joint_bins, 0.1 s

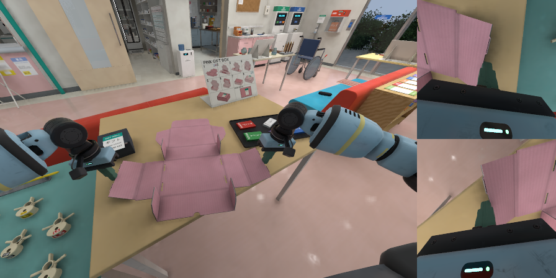R joints 105 54 -76 97 86 -86 43, 539 -298 819, 1 13 -99, 3 99 13, 0. L joints 110 50 -83 91 89 -84 39, 559 278 818, 0 -14 -99, 3 99 -14, 0. Torso joints 343. Base. Head -9 41. Camera 218 -14 1252, 74 -12 -66, -16 -99 0

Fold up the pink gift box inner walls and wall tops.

128 128 131 128 133 130 127 1 128 128 131 127 133 128 127 1 128 128 128 128 128 128
